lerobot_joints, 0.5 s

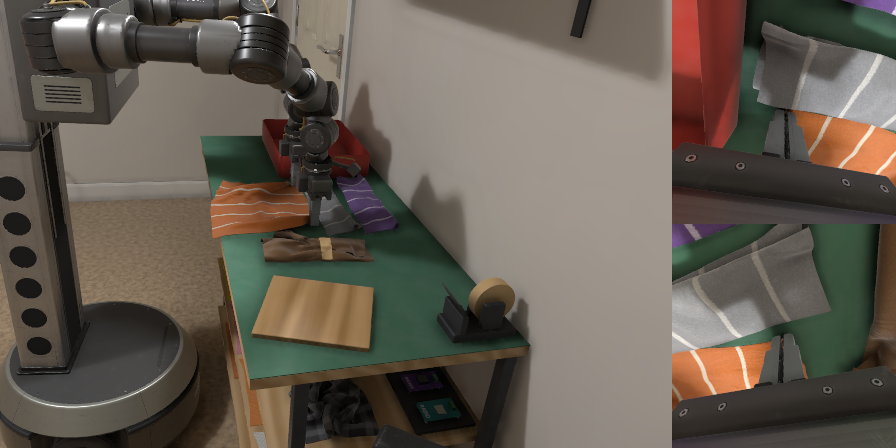R joints 96 17 -127 83 -56 10 -30, 577 -198 18, 0 0 -100, 12 -99 0, 3. L joints 96 -3 -126 77 -56 13 0, 548 37 17, 0 0 -100, 12 -99 0, 3. Torso joints 677. Base. Camera 419 -1403 608, 16 88 -44, 99 -13 8
{"right_j1.pos": 96.4, "right_j2.pos": 17.1, "right_j3.pos": -126.9, "right_j4.pos": 82.8, "right_j5.pos": -55.8, "right_j6.pos": 10.1, "right_j7.pos": -30.2, "right_grip.pos": 2, "left_j1.pos": 95.8, "left_j2.pos": -3.0, "left_j3.pos": -126.1, "left_j4.pos": 77.4, "left_j5.pos": -55.5, "left_j6.pos": 13.0, "left_j7.pos": -0.4, "left_grip.pos": 2, "t1.pos": 677.4, "forward.pos": 0.0, "left.pos": 0.0, "turn_left.pos": 0.0}

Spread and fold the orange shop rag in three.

{"right_j1.pos": 95.7, "right_j2.pos": 16.9, "right_j3.pos": -127.1, "right_j4.pos": 81.9, "right_j5.pos": -55.5, "right_j6.pos": 10.1, "right_j7.pos": -30.6, "right_grip.pos": 0, "left_j1.pos": 95.3, "left_j2.pos": -3.2, "left_j3.pos": -126.4, "left_j4.pos": 76.7, "left_j5.pos": -55.3, "left_j6.pos": 12.9, "left_j7.pos": -0.7, "left_grip.pos": 0, "t1.pos": 677.3, "forward.pos": 0.0, "left.pos": 0.0, "turn_left.pos": 0.0}
